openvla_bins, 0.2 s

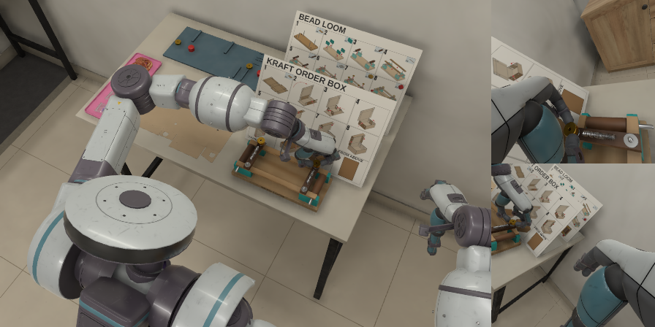R 450 140 1098, 4 53 85, 14 -84 52, 119, tips 21 -14 152, 30 130 154, 6 130 155. L 217 3 1382, 5 52 85, -99 13 -2, 8, tips 24 -38 133, 26 -77 135, 9 -55 79. Base. Camera 2068, -5 -53 -85

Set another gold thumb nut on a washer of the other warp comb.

128 128 128 128 128 128 255 128 128 128 128 128 128 128 128 128 128 128 128 128 129 130 13 127 136 131 126 122 131 128 129 128 128 128 128
